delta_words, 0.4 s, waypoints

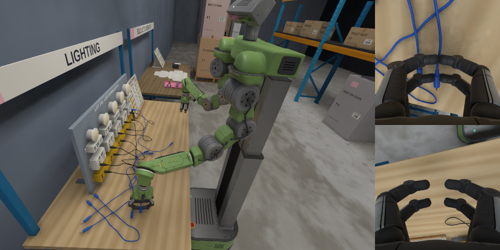R 41 717 1342, 0 100 0, -17 0 -99, 22, tips 18 -19 131, 18 19 131, -18 19 131, -18 -20 131. L -152 835 523, -12 99 -3, 98 13 18, 0, tips 18 8 131, 18 -5 131, -18 -12 129, -18 11 129. Base. Camera 1636, 5 54 84, 100 -10 0

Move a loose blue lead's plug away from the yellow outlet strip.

R right 0 close 1t500500500i500500500m500501500r500500500 L up 8 tipaway 0t500485489i500524481m500521486r500480485 B500500500
